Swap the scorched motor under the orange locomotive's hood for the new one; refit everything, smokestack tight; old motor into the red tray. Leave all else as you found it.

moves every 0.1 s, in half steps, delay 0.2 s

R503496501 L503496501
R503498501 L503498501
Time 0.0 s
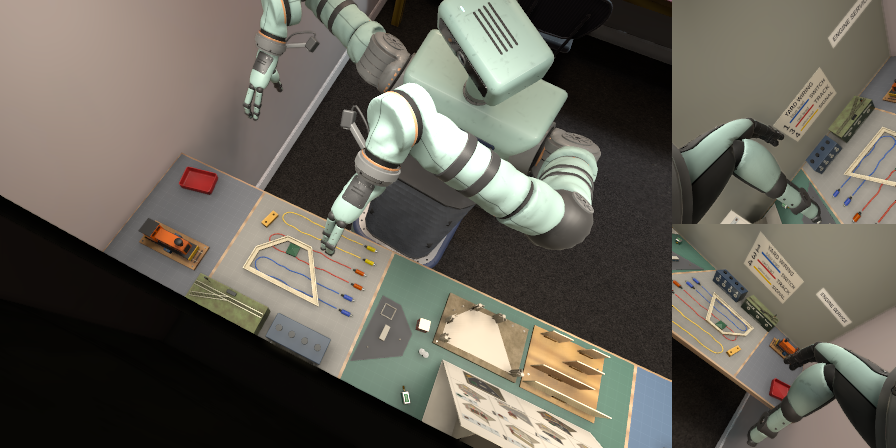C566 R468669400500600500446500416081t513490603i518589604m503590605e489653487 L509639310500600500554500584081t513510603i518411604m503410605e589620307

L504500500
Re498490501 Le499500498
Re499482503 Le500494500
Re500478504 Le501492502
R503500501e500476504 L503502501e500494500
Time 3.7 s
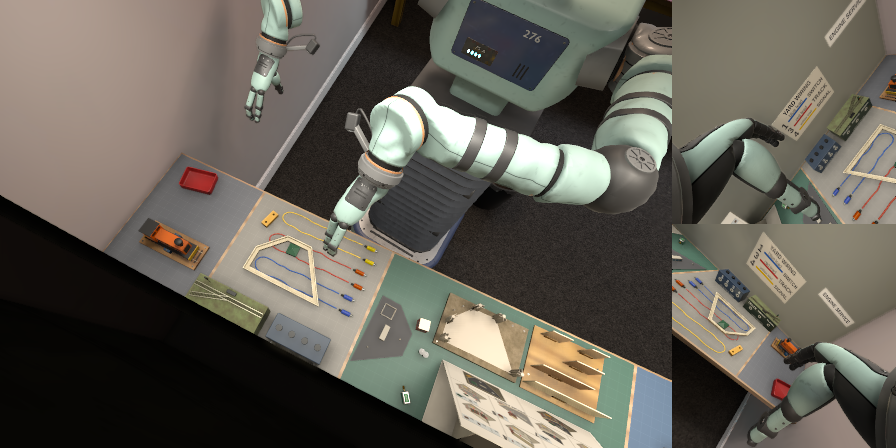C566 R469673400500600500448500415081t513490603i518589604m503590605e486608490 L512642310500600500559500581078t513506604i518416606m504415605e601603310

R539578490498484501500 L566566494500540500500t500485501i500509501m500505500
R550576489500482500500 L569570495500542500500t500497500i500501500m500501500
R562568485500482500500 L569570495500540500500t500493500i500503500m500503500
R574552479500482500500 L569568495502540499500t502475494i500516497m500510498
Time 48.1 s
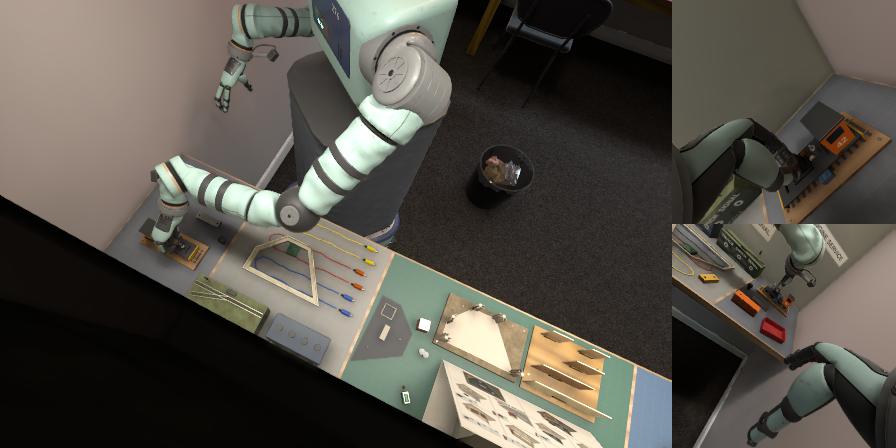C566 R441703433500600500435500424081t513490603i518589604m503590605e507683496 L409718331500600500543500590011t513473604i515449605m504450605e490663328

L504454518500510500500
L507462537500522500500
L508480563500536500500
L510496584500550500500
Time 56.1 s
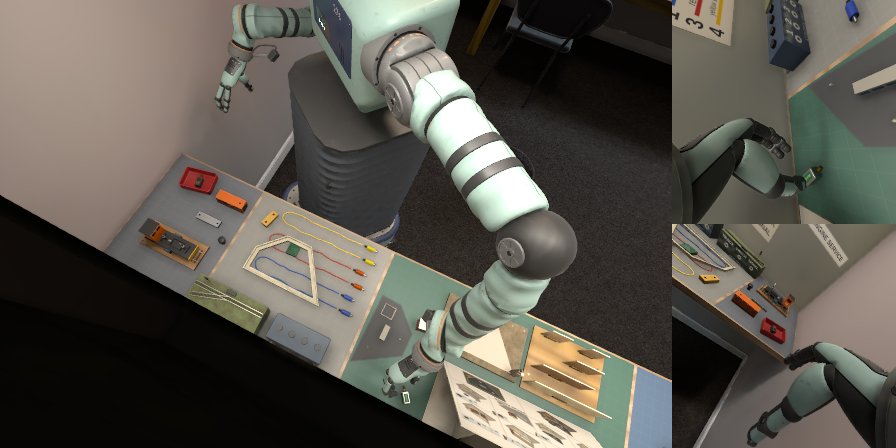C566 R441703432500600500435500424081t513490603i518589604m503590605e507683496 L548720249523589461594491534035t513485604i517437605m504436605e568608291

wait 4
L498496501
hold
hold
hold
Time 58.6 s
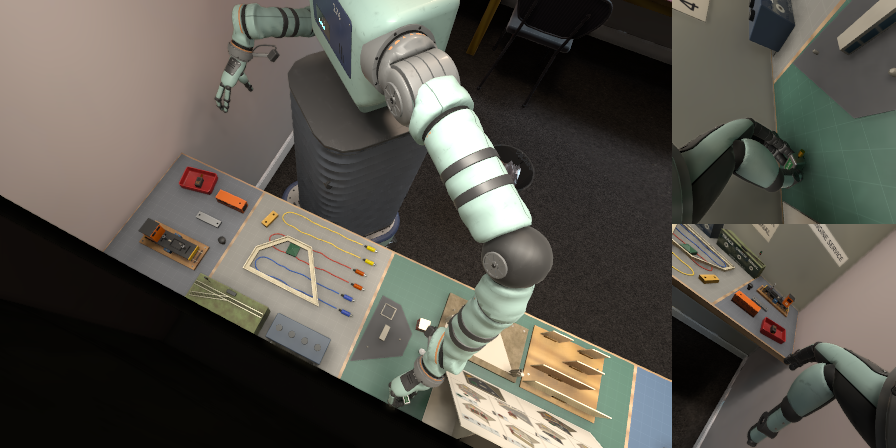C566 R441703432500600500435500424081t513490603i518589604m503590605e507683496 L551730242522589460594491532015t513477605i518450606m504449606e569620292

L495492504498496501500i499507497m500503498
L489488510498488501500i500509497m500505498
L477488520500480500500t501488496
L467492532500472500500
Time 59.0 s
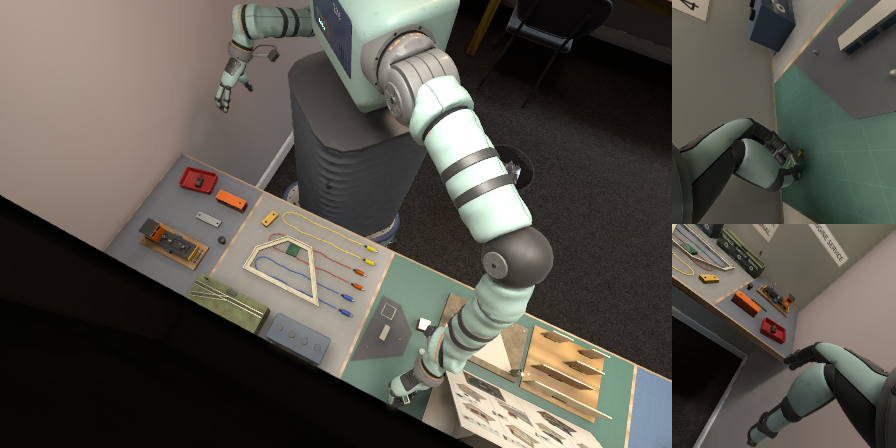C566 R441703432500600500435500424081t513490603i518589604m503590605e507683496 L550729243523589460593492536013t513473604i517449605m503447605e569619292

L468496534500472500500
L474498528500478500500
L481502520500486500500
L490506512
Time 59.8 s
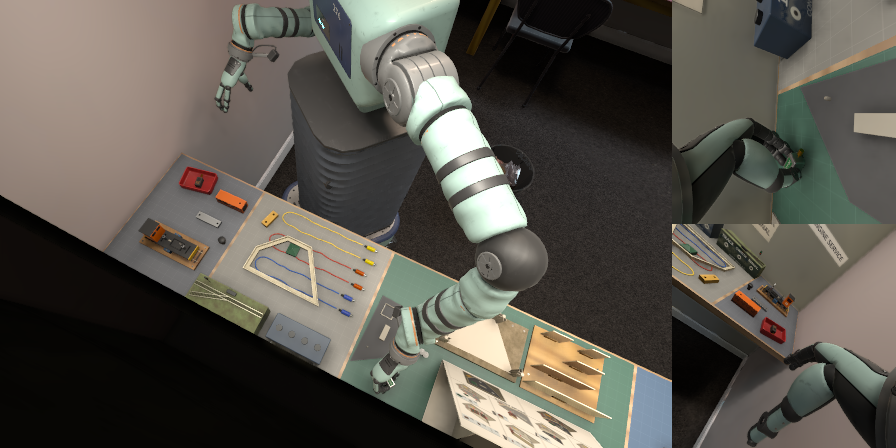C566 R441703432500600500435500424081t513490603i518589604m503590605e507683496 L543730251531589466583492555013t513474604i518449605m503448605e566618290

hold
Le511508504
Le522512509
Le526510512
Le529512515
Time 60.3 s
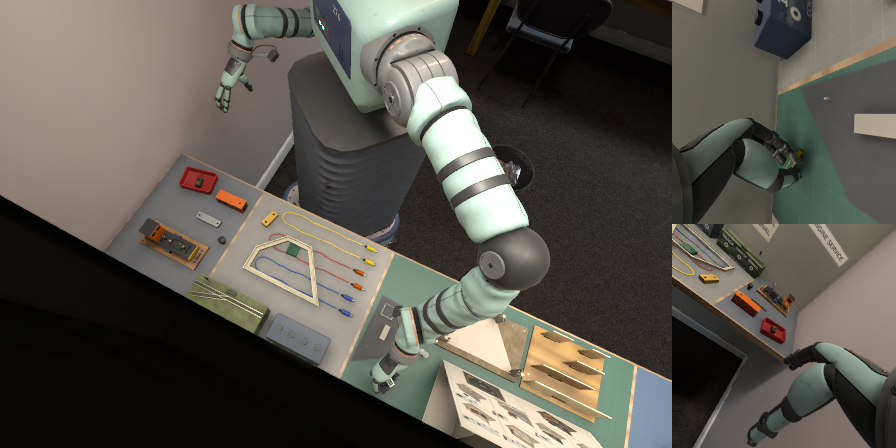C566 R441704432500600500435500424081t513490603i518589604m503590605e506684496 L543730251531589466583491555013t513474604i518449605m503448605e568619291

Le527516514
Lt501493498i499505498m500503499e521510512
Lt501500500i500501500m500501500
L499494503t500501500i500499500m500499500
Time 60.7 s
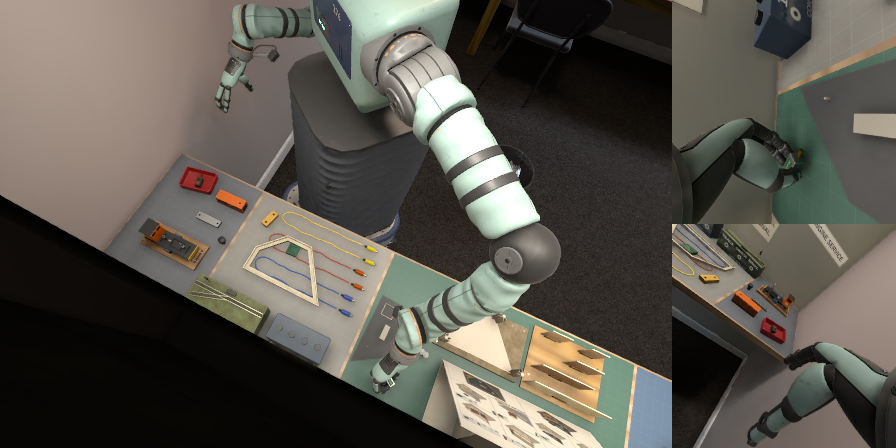C566 R441703432500600500435500424081t513490603i518589604m503590605e506683496 L543730251531589466583491555013t513474604i518449605m503448605e574621294

Lt500501500i500498500m500498500
L500496500503500501500t499502500i500498500m500497500
L500496500504500505500t499502500i500497500m500497500
L500494500510502511500t500508500i500491500m500492500
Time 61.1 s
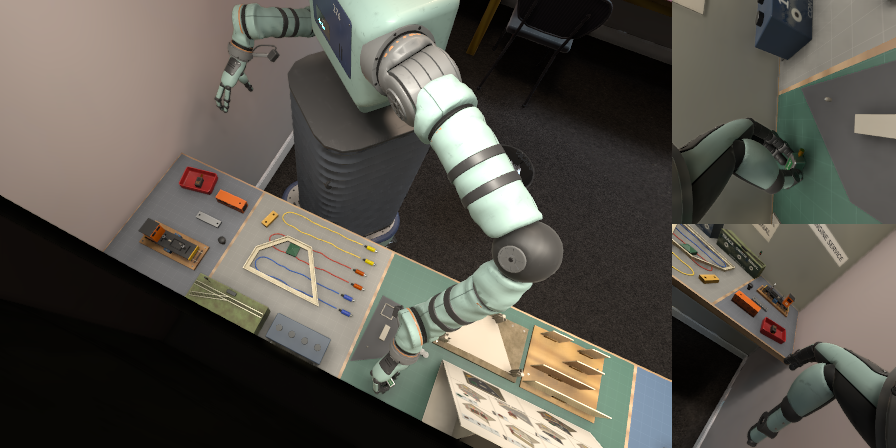C566 R441703432500600500435500424081t513490603i518589604m503590605e507683496 L543729251531589467583491555017t513476604i518447606m503446605e574621294

L502494499517504516500t500507500
L500494500524504522500
L501494497528504524500t500501500
L505494496527504523500
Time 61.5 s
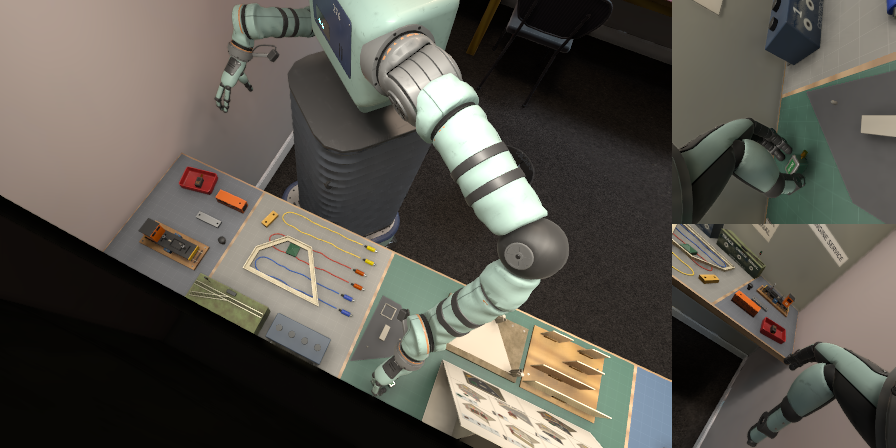C566 R441703432500600500435500424081t513490603i518589604m503590605e507683496 L542729251517597481586495551033t513483604i518439606m503438605e579621297

L509492496524504522500e547564550
L506492499520504519500
L500494500513504514500
L498496501506502508500
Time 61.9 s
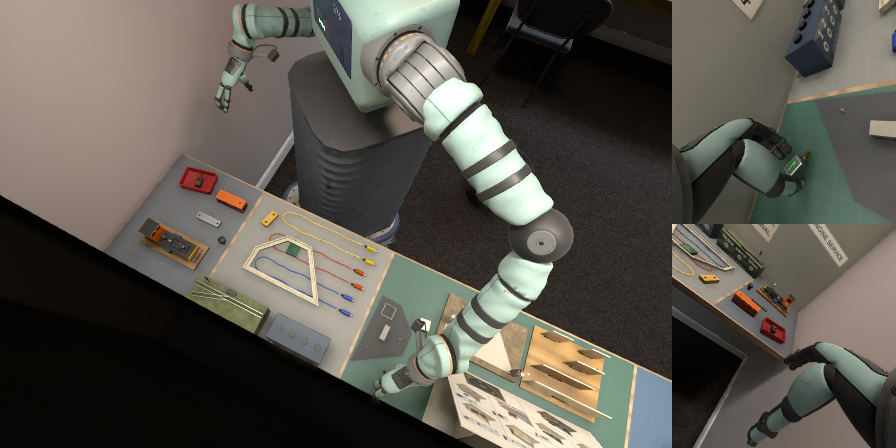C566 R441703433500600500435500424081t513490603i518589604m503590605e507683496 L543728251502600498587499548032t513483604i518438606m503438605e588633306

hold
L496496502501500502500
hold
hold
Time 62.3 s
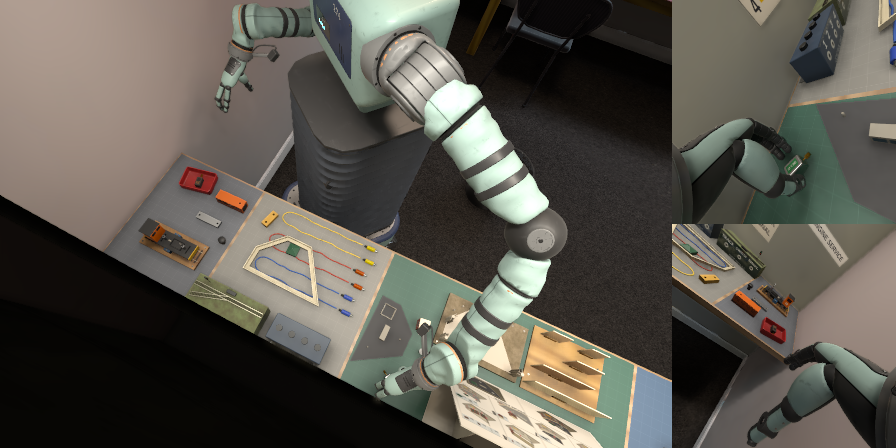C566 R441703432500600500435500424081t513490603i518589604m503590605e507683496 L543728251500600500588500548032t513483604i518438606m503438605e589635307

hold
L501500502500496500500t500495500i500506500m500505500
L501504502499494498500
Li500506500m500505500
L499498503500500500500t500496500i500506500m500505500
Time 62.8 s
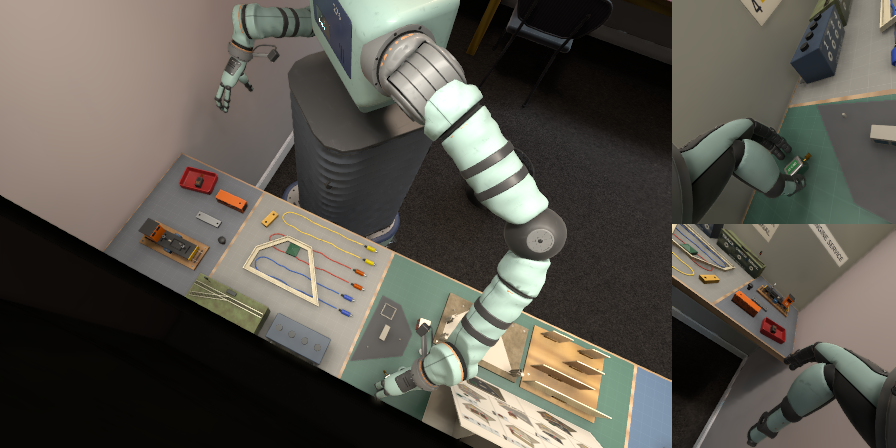C566 R441703432500600500435500424081t513490603i518589604m503590605e507683496 L543729251500600500587500550025t513480604i518442606m503441605e588635307

Li500506500m500505500
Lt500496500i500507500m500505500
Lt500496500i500507500m500505500
Lt500501500i500502499m500505500
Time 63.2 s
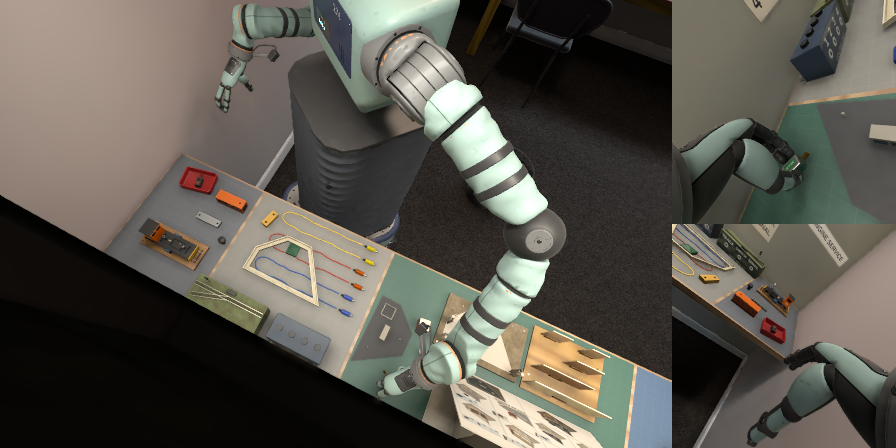C566 R441703432500600500435500424081t513490603i518589604m503590605e507683496 L543729251500600500587500550017t513477604i518448606m503447605e588636307

Lt500499500i500504499m500501500
Lt501489497i499509497m500502498
L501496502t502479493i499514495m500504497
L501488502t503474490i498517493m501507497
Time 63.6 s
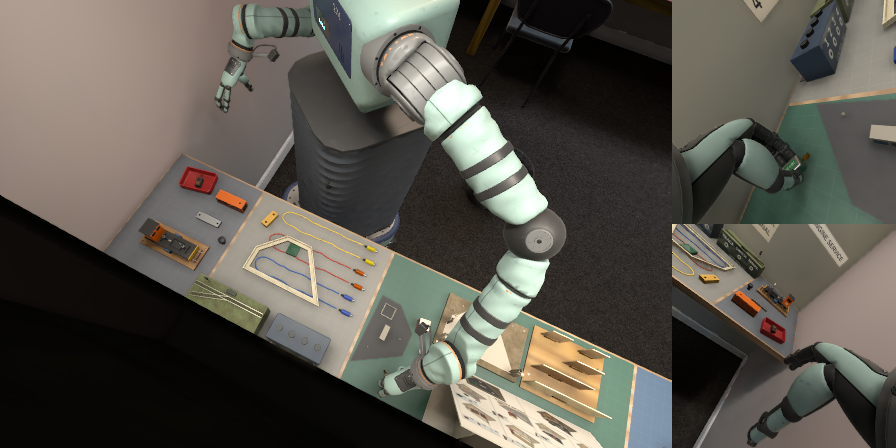C566 R441703432500600500435500424081t513490603i518589604m503590605e507683496 L543729251500600500587500550014t513477605i518451606m503450605e588636307

L498478501m501507497
L498462501i499518492m501508497
L500446504m500506497
L487432515500498500500t502476491
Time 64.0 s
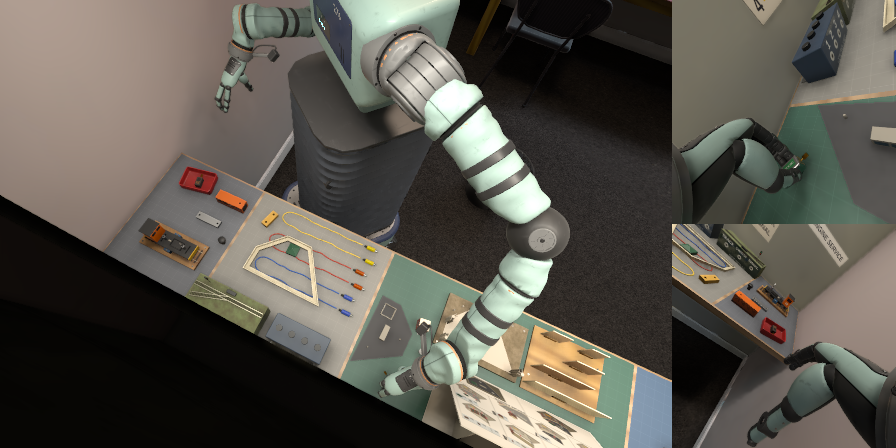C566 R441703432500600500435500424081t513490603i518589604m503590605e507683496 L543726251500600500587500550011t513475604i514451606m504451605e589631307

L469430533500496500500
L448454557500492500500
L431480574500490500500
L426490581501490502500
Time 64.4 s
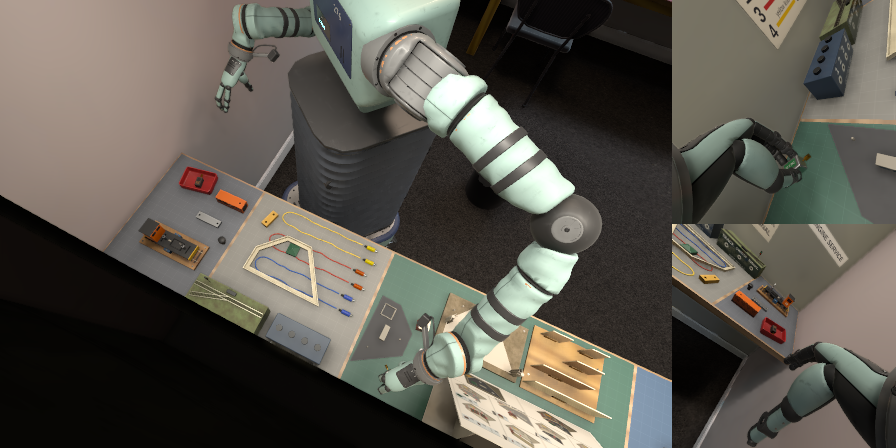C566 R441703433500600500435500424081t513490603i518589604m503590605e507683496 L536713258500600499585500553012t512475604i521453606m504449605e589613303

L426492581501490502500t505476490i496516493m500509496
L426490581500490500500
L428488580500488500500
L429490577500488500500
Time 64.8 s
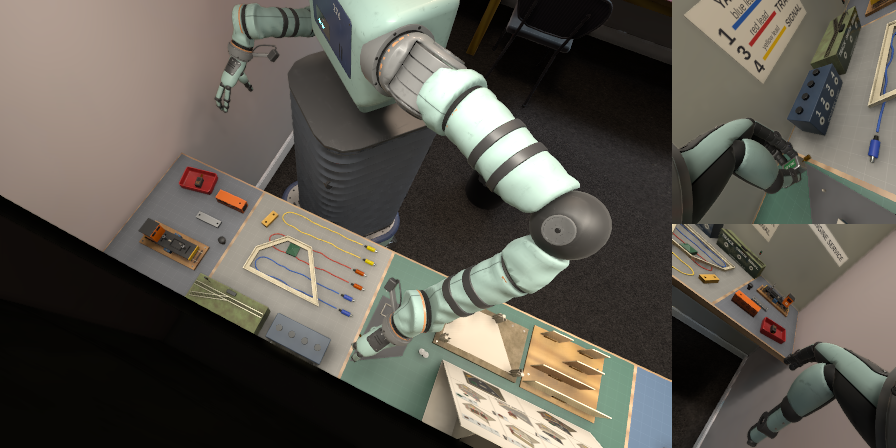C566 R441703432500600500435500424081t513490603i518589604m503590605e507683496 L522711273500600500581501559011t511476604i524454605m504449605e576604296

L426490576502490499500t507475490i492514493
Re498500501 L423490575503490501500e492570493
L420492573501488502500e487590497
L415492568500488500500
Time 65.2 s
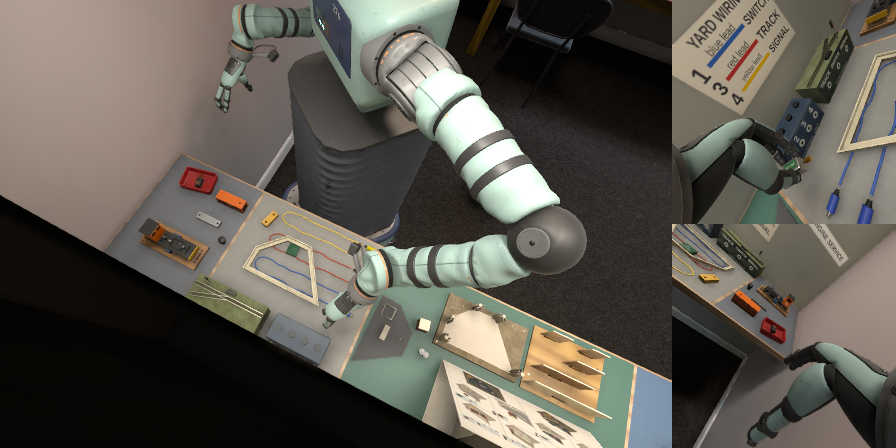C566 R441703432500600500435500424081t513490603i518589604m503590605e506683496 L506710290500600500575500566012t511476604i523454605m503449605e573615294

L413490563500490500500t507475490i495517492
L411490559500490500500
L407492557500488500500
L404492549501488502500t505474490m501505498e414602524
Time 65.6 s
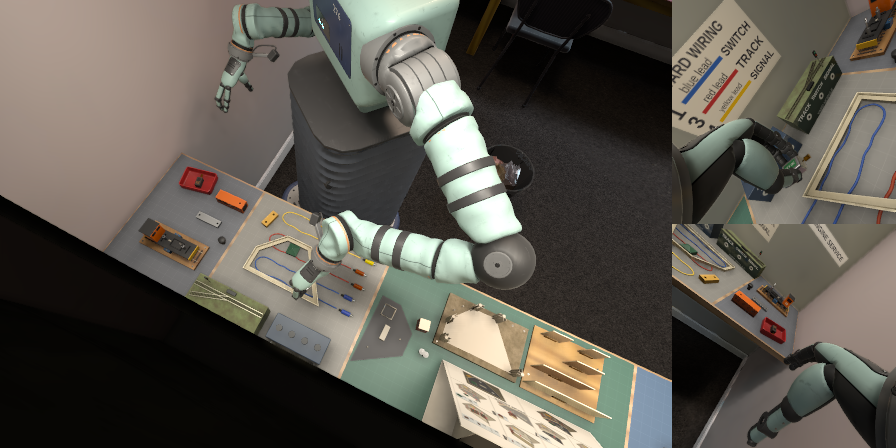C566 R441703432500600500435500424081t513490603i518589604m503590605e506683496 L485709307500600500568500573011t514476604i519452606m503452604e565640295

L404492545500490500500e402586528
L401490539500490500500e397576535
L400492536500490500500e395562540
L398492532498490501500e393546541
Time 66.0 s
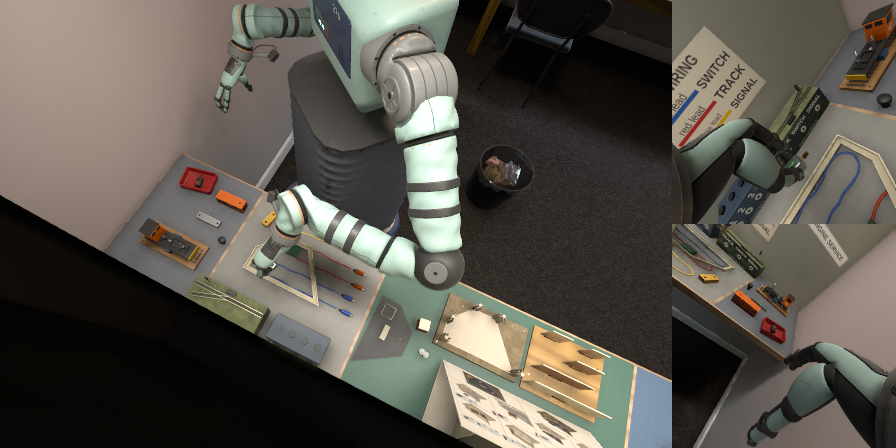C566 R441703432500600500435500424081t513490603i518589604m503590605e506683496 L466708316500600501563499578011t515475604i518452606m504452604e544661302

L398492528499488503500e394532543
L399494525501488502500e396518542
L398494523498490501500t502475490m500504499
L397494522498490501500
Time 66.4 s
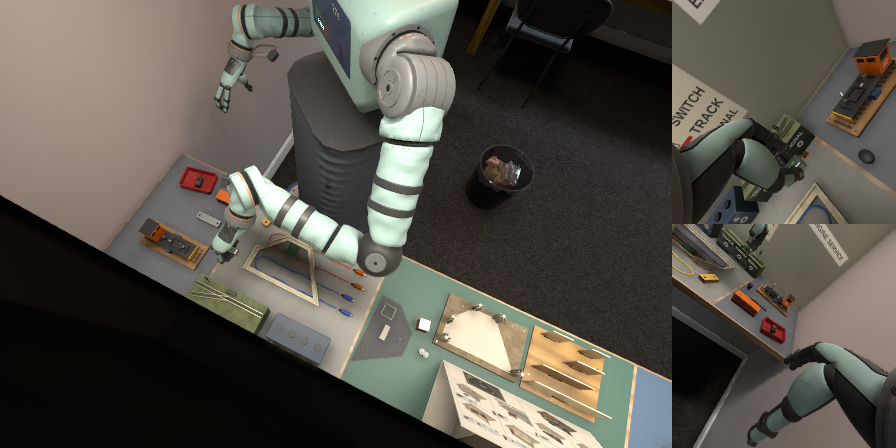C566 R441703433500600500435500424081t513490603i518589604m503590605e506683496 L439707324501600501555499583011t515475604i518451606m504452604e520669312

L399494521499490503500
L401498520499488503500
L409506518501488502500e411466546
L443530510501492502500e444476532
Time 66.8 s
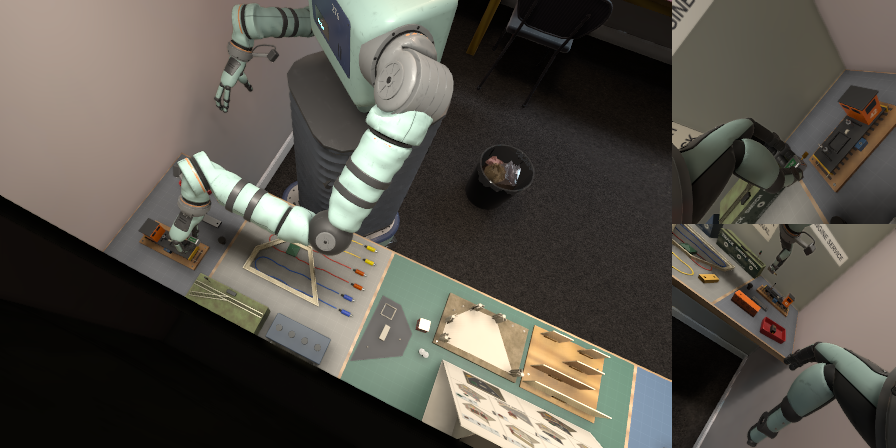C566 R441703433500600500435500424081t513490603i518589604m503590605e507683496 L419706328501600500549499587011t514475604i518451606m504452605e498666323

L480552501499494503500e480496519
L500548496e495504509
L505530496
L505514496
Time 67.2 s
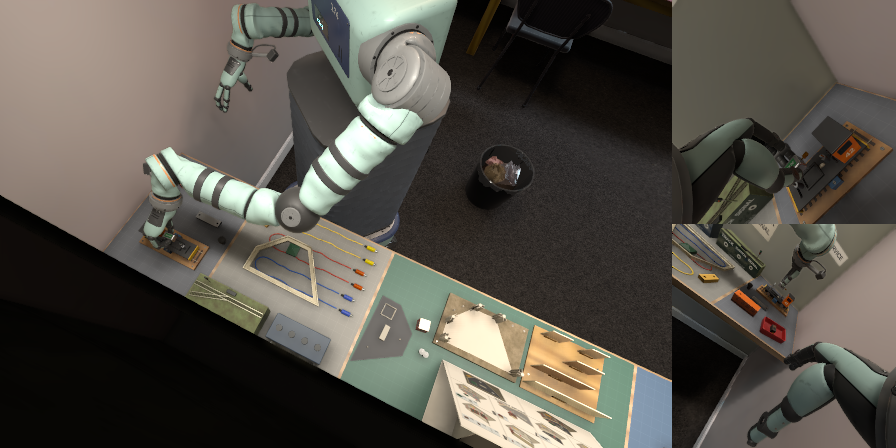C566 R441704433500600500435500424081t513490603i518589604m503590605e507683497 L408714331501600500544500590011t514475604i518451606m504452605e490664329

hold
hold
hold
Lt502475490m500505497
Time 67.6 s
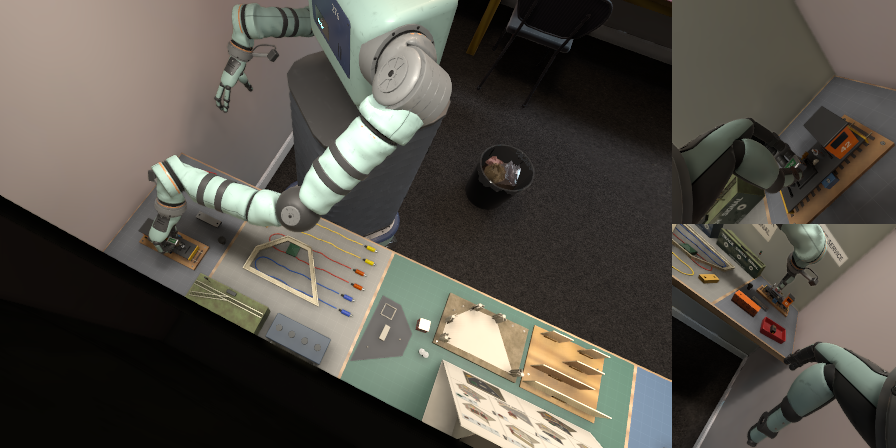C566 R441703433500600500435500424081t513490603i518589604m503590605e507683497 L408718330500600500544500590011t514475604i518451606m504452605e490664329

hold
L504496500
hold
hold
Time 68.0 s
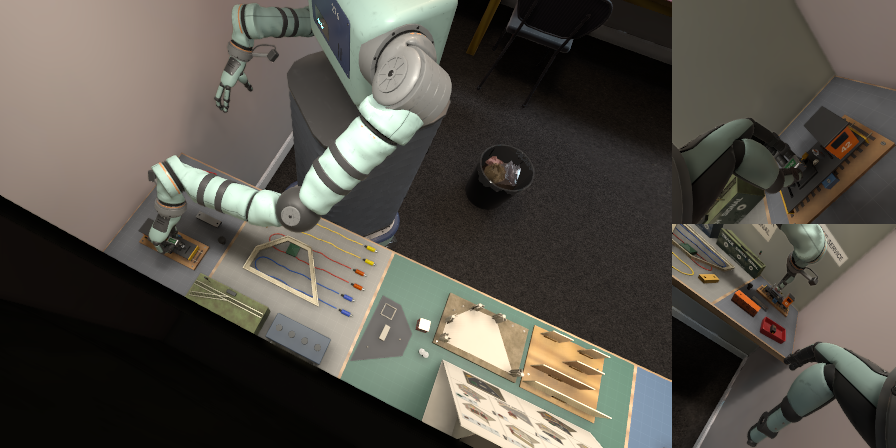C566 R441703433500600500435500424081t513490603i518589604m503590605e507683497 L409717330500600500544500590011t514475604i518451606m504451605e490664329

hold
L503502501500502500500
L503506501500506500500
L502508499500506500500
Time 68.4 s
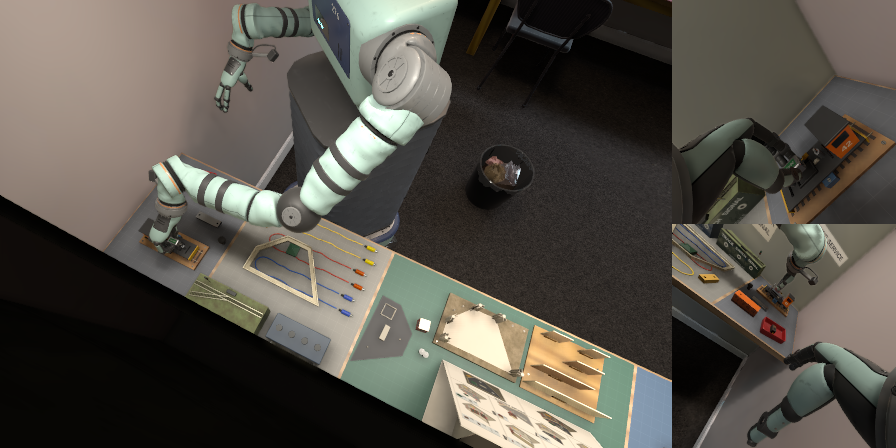C566 R441703433500600500435500424081t513490603i518589604m503590605e507683497 L409718330500600500545500589011t513475604i518451606m504451605e490664329

L500508500
L501508502
L503508501
L503508501
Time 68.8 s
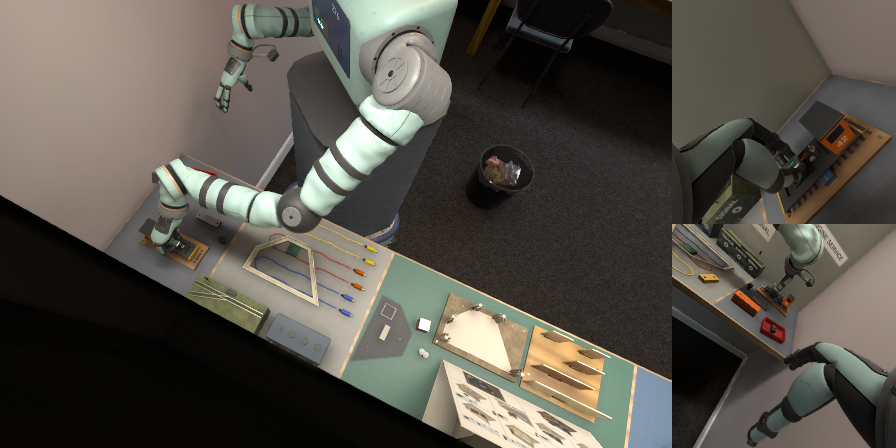C566 R441703433500600500435500424081t513490603i518589604m503590605e507683497 L409721330500600500547500588011t513475604i518451606m504451605e490664329

L502510499
L504512498
L504514498t502475491m500504499
hold
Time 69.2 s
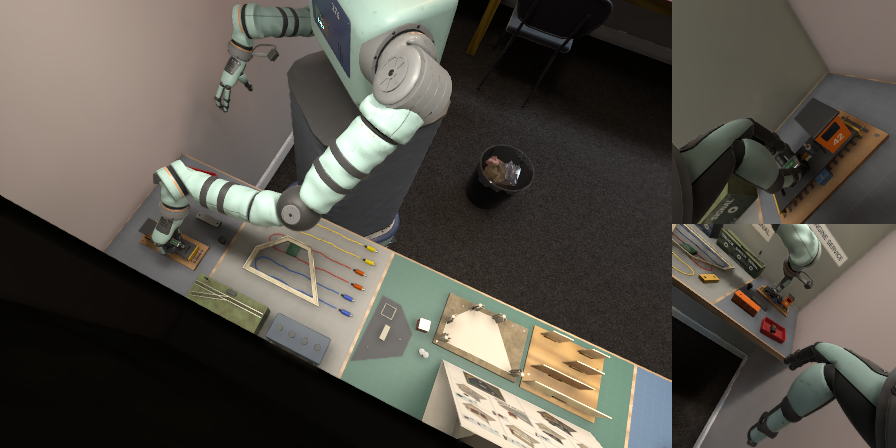C566 R441703433500600500435500424081t513490603i518589604m503590605e507683496 L408722331500600500547500588011t513475604i518452606m504451604e490664329

hold
L504504498t502481494i499514495m500503499
L504500498t501493498i500505498m500501499
Lt500501500i500499500m500499500
Lt500501500i500499500m500499500
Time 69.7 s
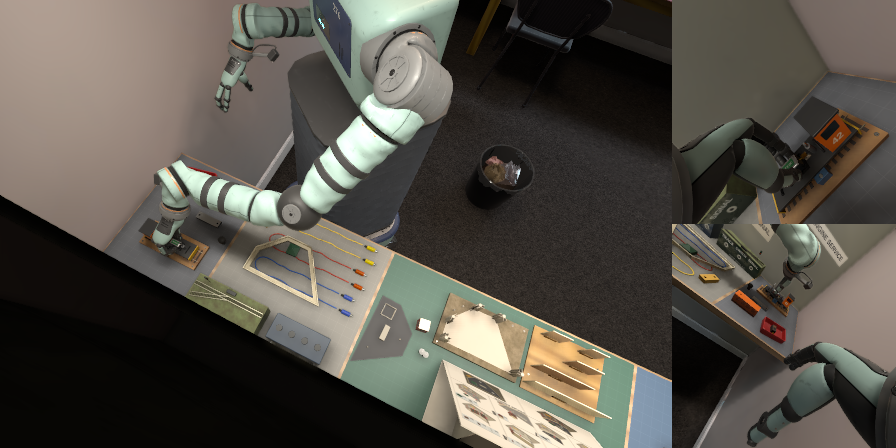C566 R441704433500600500435500424081t513490603i518589604m503590605e506683496 L408722331500600500547500588012t513476604i518451606m503451605e490664329

L502498499t500501500i500498500m500498500
L502494499t500501500i500498500m500497500
L502488499t500504499i500493499m500494500
L502478499t500506499i500490499m500492500
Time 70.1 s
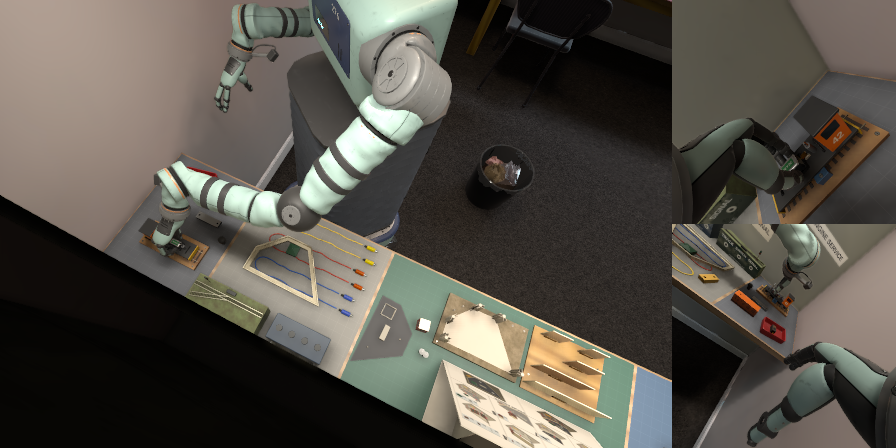C566 R441703433500600500435500424081t513490603i518589604m503590605e506683496 L408722330500600500547500588016t513478605i518450606m503449605e490664329

L503466501t500505500i500492500
L504454505t500501500i500496500
L515446517t500498500e507500492
L529450537t500501501i500497500m500496501e513512500
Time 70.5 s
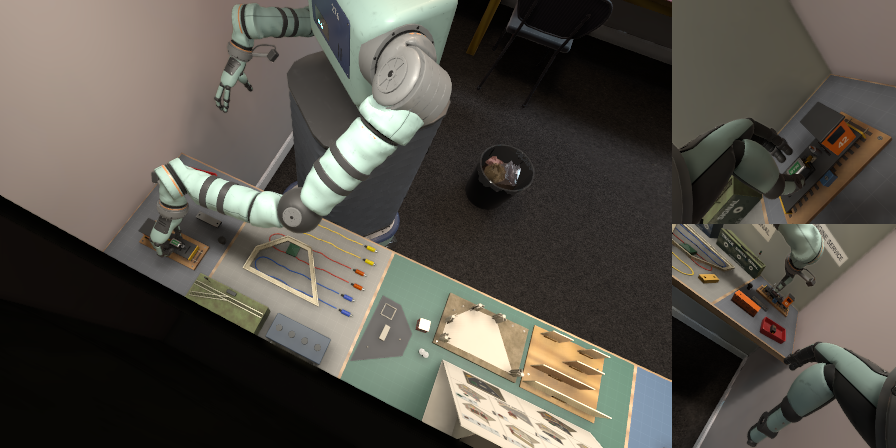C566 R441703433500600500435500424081t513490603i518589604m503590605e507683497 L409717330500600500547500588030t513484604i518440605m503442605e491664328

L544476558500498500500t500503500i500495500m500494500e522530518
L554504574500496500500m500495500e528540535
L551522573t500502500e528538540
L542532559499498498500e524532535
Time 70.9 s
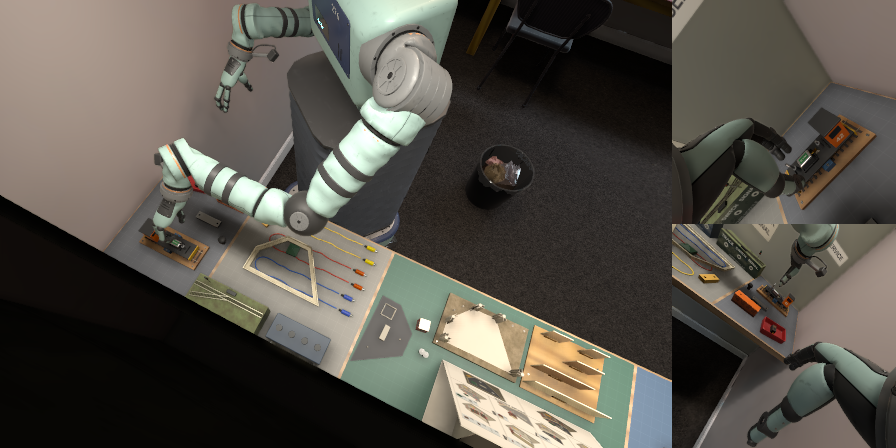C566 R441703433500600500435500424081t513490603i518589604m503590605e507683497 L416710340500600500546500589035t513484604i518437605m503437605e496670331

L530540539499496498500e516520523
L517546521
L507538510
L504524503
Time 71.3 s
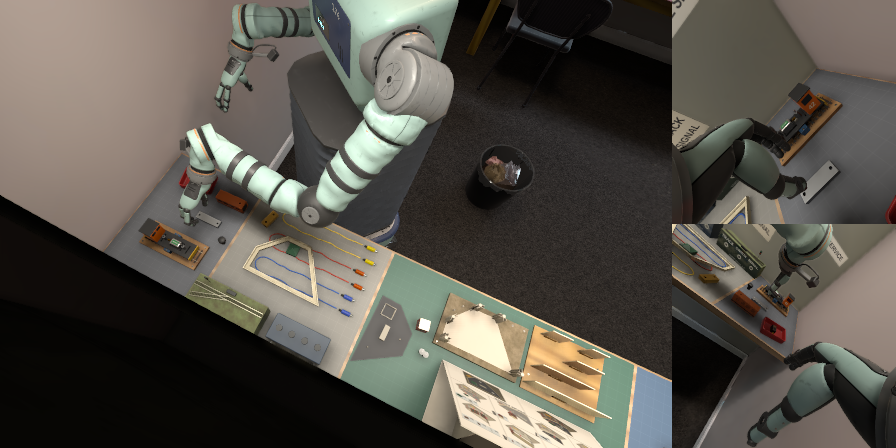C566 R441703433500600500435500424081t513490603i518589604m503590605e506683496 L424718351500600500544500590038t513486605i518435605m503435605e500675337

L502510499
hold
hold
L503506501501498502500
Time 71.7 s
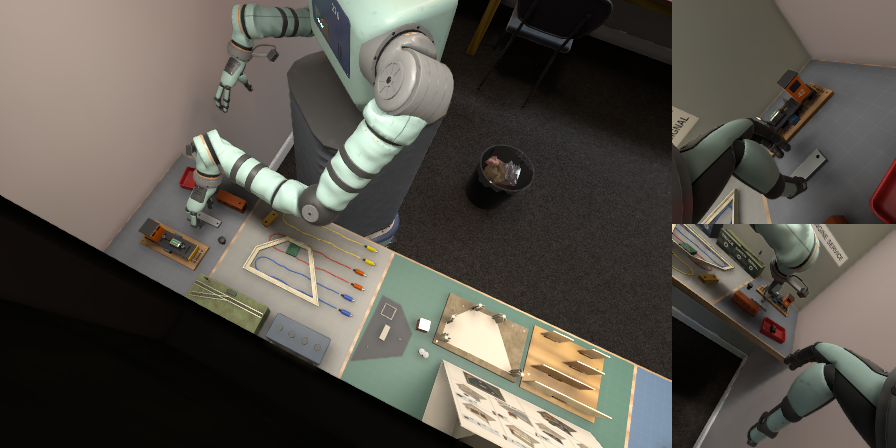C566 R441703433500600500435500424081t513490603i518589604m503590605e506683496 L424723352500600500544500590038t513486605i518435605m503435605e500675337

L503516501t500496500i500503500m500502500
L503522501500498500500t500497500i500502500m500501500
L503526501t501492499i500505499m500502500
L503522501500498500500t500496500i500504500m500504500
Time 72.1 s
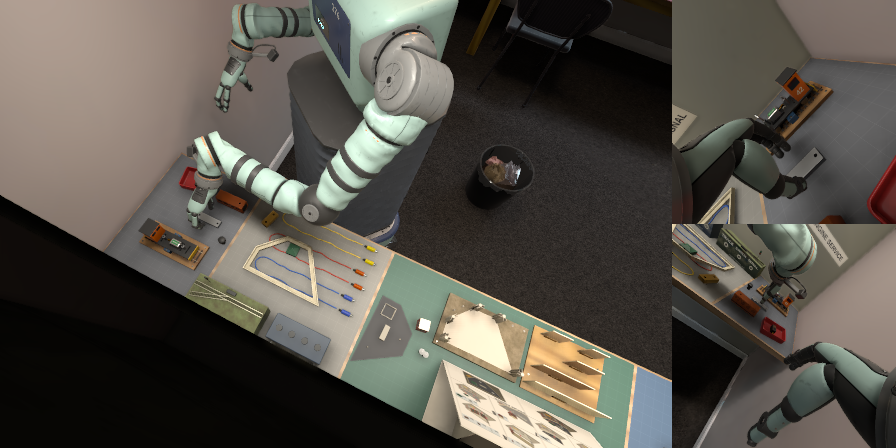C566 R441703433500600500435500424081t513490603i518589604m503590605e506683496 L424726352500600500543500590035t513484605i518437605m503436605e500675338

L503512501t500496500i500505500m500504500
L502504499t500497500m500504500
Lt500496500i500505500m500504500
Li500505500m500504500
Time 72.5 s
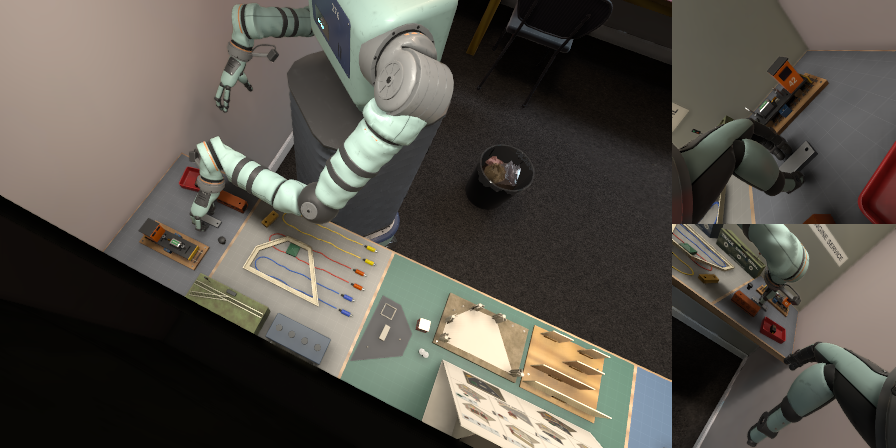C566 R441703433500600500435500424081t513490603i518589604m503590605e506683496 L424730352500600500542500591026t513479604i518442605m503440605e500675338

Lt500497500i500505500m500504500
Lt500497500i500501500m500504500
Lt500501500i500499500m500504500
Lm500502500
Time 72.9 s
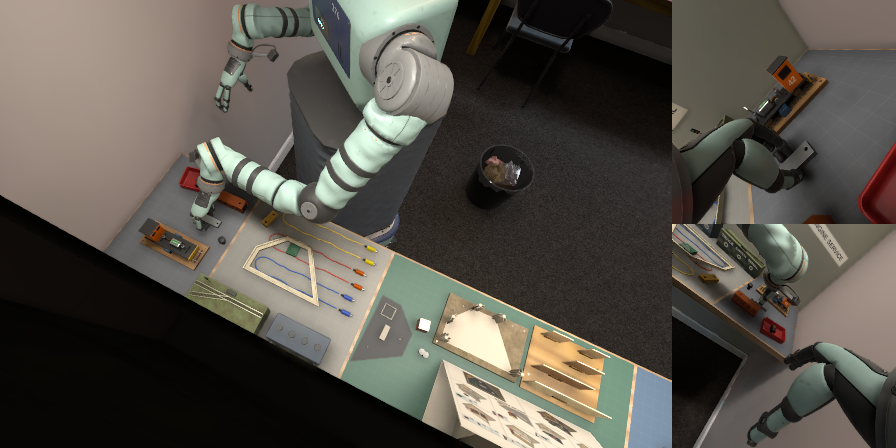C566 R441703433500600500435500424081t513490603i518589604m503590605e506683496 L424730352500600500542500591018t513476605i518446606m503445605e500675338

Lt500494498i500506498
Lt501486496i499510497m500502498
L500490500t501482495i499512497m500504498
L500480500
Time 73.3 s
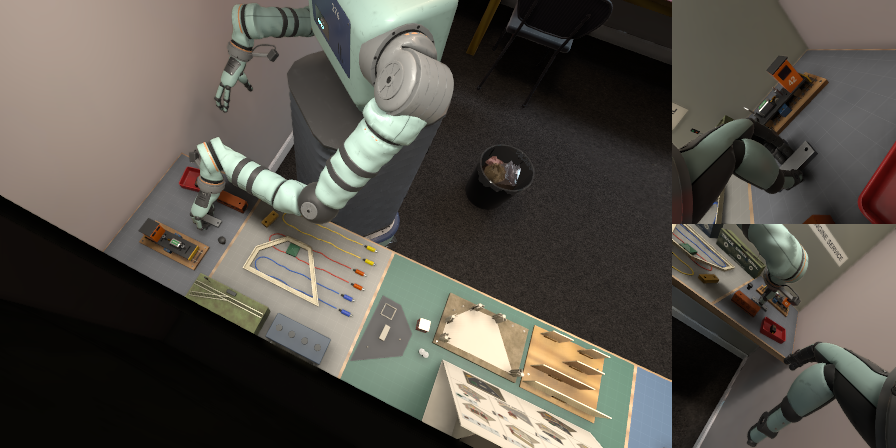C566 R441703433500600500435500424081t513490603i518589604m503590605e506683496 L424730352500600500542500591017t513476604i518447605m503446605e500675338

L503466501t501485495e500498491
L503452501i500511496
L500434500
L497424495
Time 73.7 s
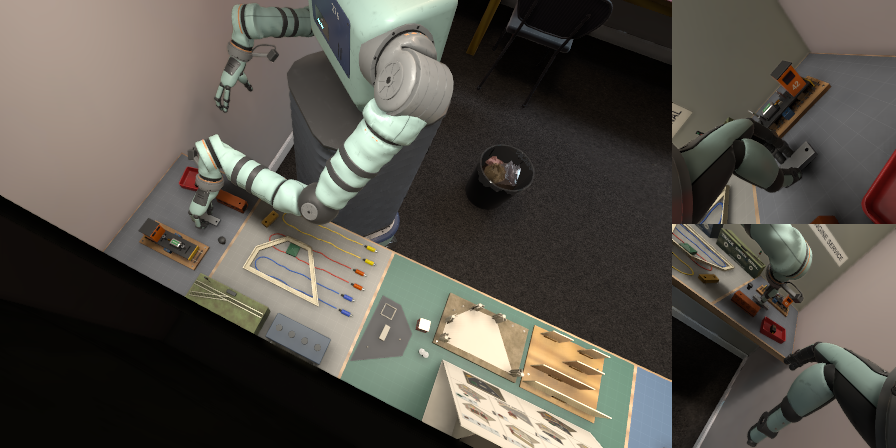C566 R441704433500600500435500424081t513490603i518589604m503590605e506683496 L424724352500600500542500591015t513474604i518447606m503446605e500675337

L483432475
L463446451500502500500e471470472
L448466434e460456459
L445482429e462452463
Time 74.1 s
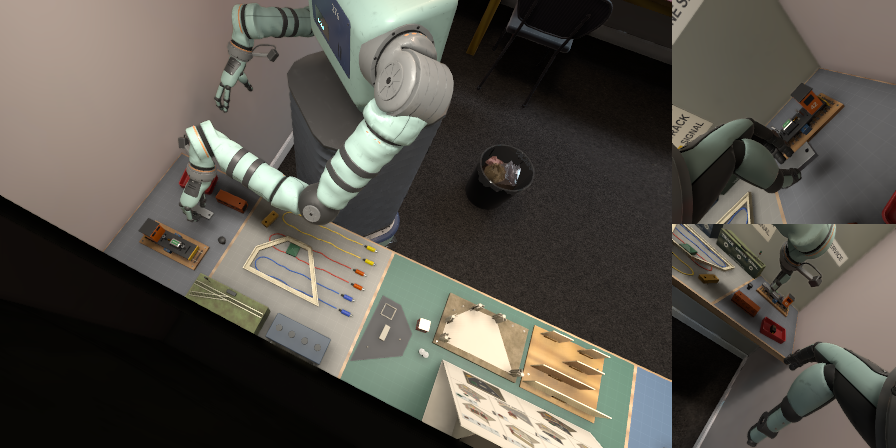C566 R441703433500600500435500424081t513490603i518589604m503590605e506683496 L421711348500600500542500591015t512474604i518447605m503446605e497673335

L451492437e468460471
L462500450498502501500e475468481
L481512469t501494498m500503499e487482491
L495516489i499503499
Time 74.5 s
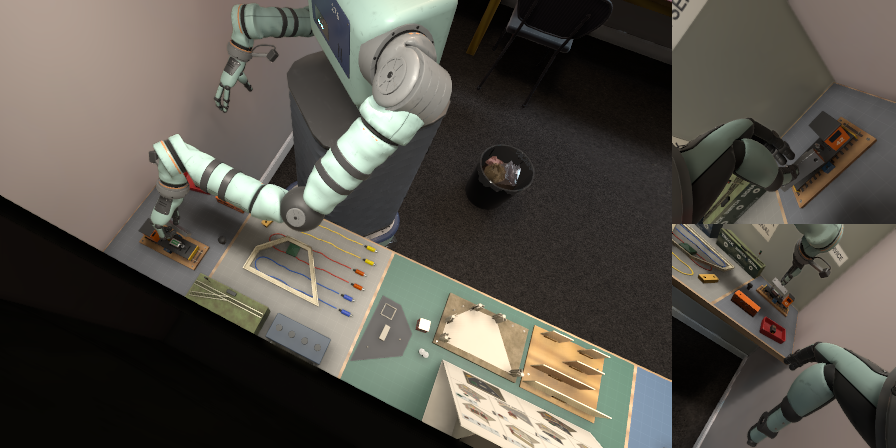C566 R441704433500600500435500424081t513490603i518589604m503590605e507683496 L409709333501600500543500590000t513463601i518455603m503450604e490664329

L502510499501500502500t500507504i500498503m500501502
Lt500505504m500501502
Lt500503503i500500502m500502502
Lt500498501i500505500m500504500
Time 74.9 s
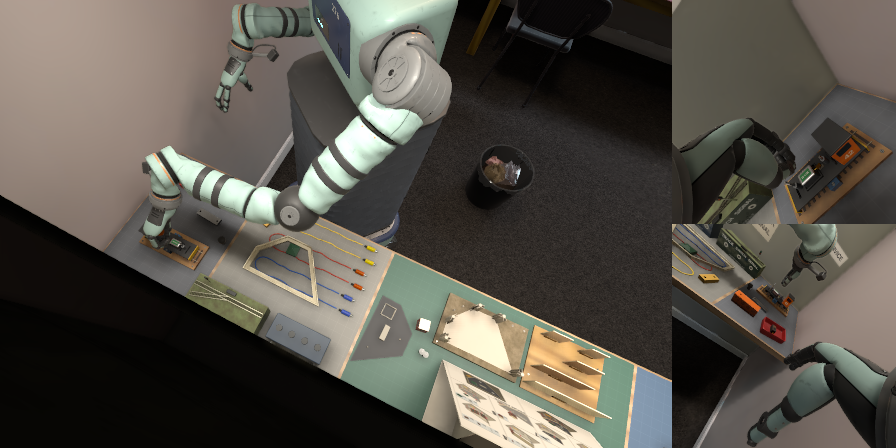C566 R441703433500600500435500424081t513490603i518589604m503590605e507683497 L408711331500600500544500590001t513466603i517454605m503451604e489663329

L504496503t500505500i500496500m500496500
L508496507t500511500i500488500m500490500
L515498517t500517500i500482500m500484500
L524498531500502500500t500515500i500485500m500486500
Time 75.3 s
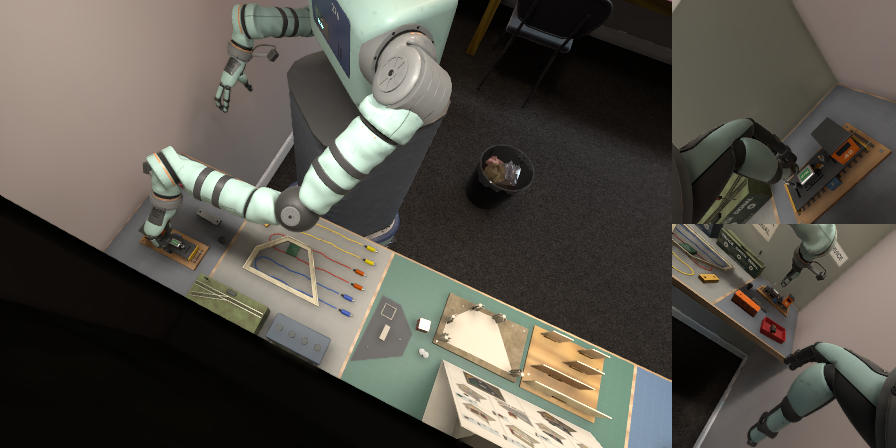C566 R441703433500600500435500424081t513490603i518589604m503590605e507683497 L408711332500600500544500590004t513469605i518453606m503451605e490664329

L534502541500504500500
L540508550500504500500
L541518551m500499500
L536526547500502500500e520522517
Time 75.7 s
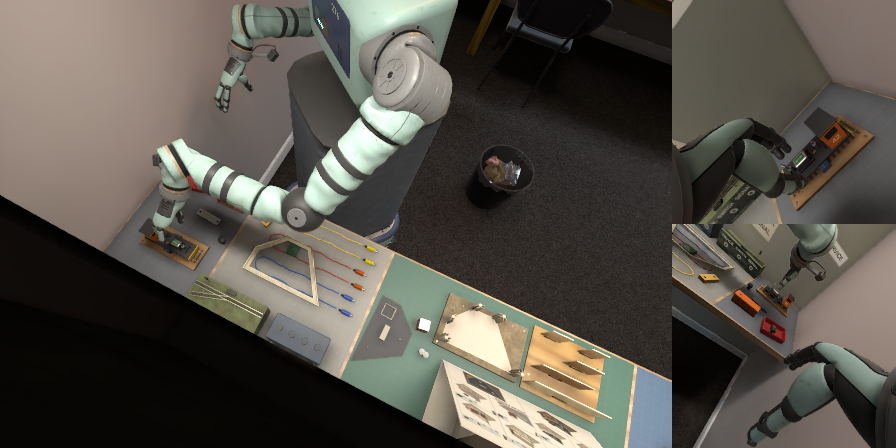C566 R441703433500600500435500424081t513490603i518589604m503590605e507683497 L414712339500600500545500589036t513485605i518436606m503436605e495669331

L532532542500504500500e517516512
L529536537e515516513
L524532531500502500500
L517524521
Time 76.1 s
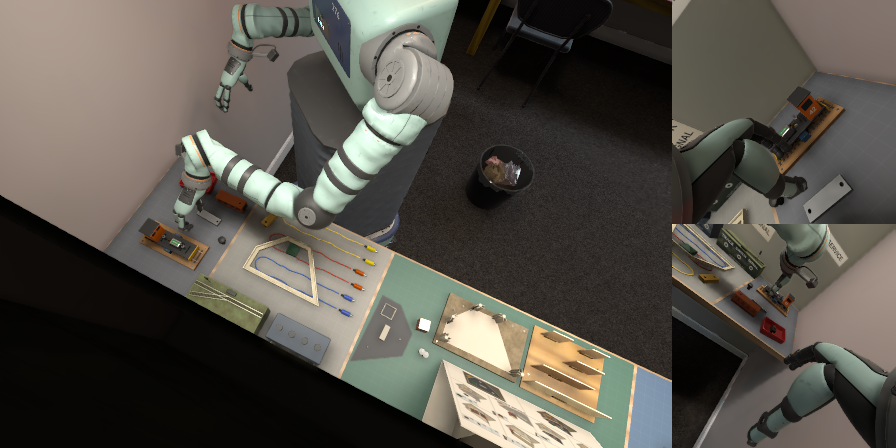C566 R441703433500600500435500424081t513490603i518589604m503590605e506683497 L421719349500600500547500588038t513486605i518436606m503435605e499674335

L510512511500502500500
L506504504
hold
hold
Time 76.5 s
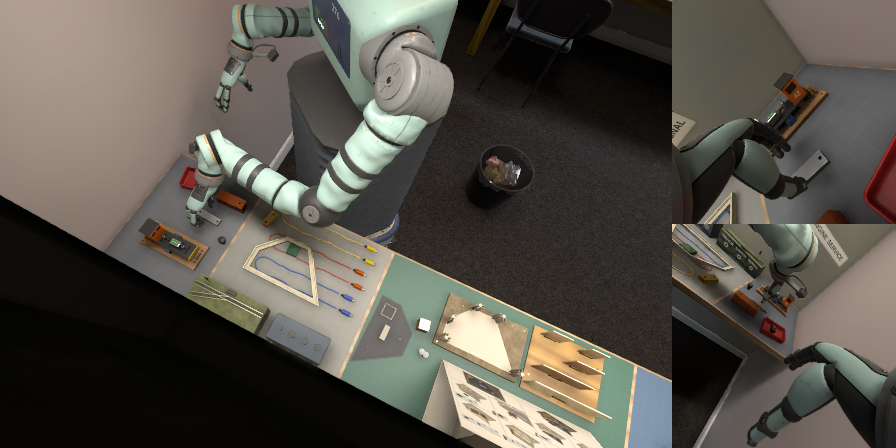C566 R441703433500600500435500424081t513490603i518589604m503590605e506683496 L424723353500600500548500587038t513486605i518436606m503435605e501675336

hold
hold
L501506502
L501516502500502500500t500497500i500504500m500503500
L501522502t500496500i500503500m500501500
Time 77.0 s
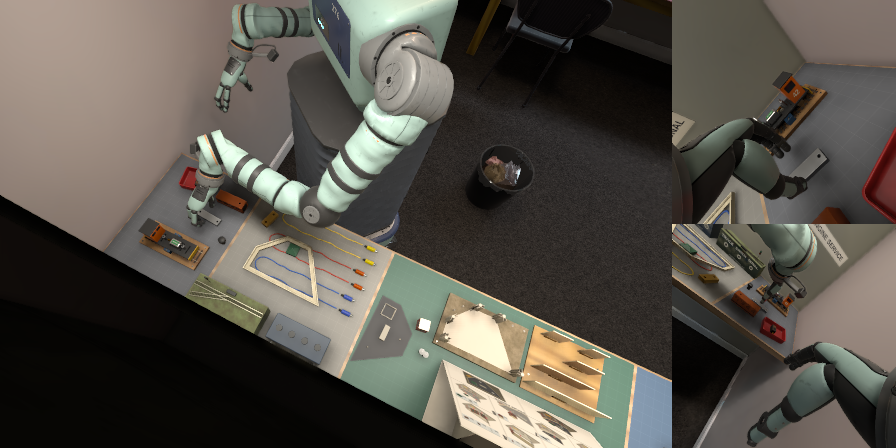C566 R441703433500600500435500424081t513490603i518589604m503590605e506683496 L424725354500600500549500587038t513486605i518436606m503435605e501675336

L500524500t500492499i500506499m500502500
L503520501t500496500i500505500m500504500
L503512501t500495500i500505500m500510500
L502504499i500504500m500510500
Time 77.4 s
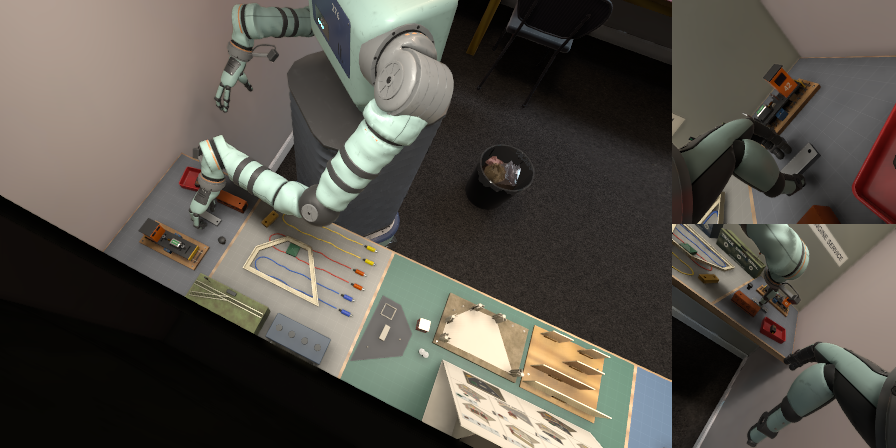C566 R441703433500600500435500424081t513490603i518589604m503590605e506683496 L424730354500600500549500587027t513480604i518442605m503439605e500675337

Lt500496500i500505500m500505500
Lt500496500m500503500
Li500505500m500501500
Lt499500500i500503500
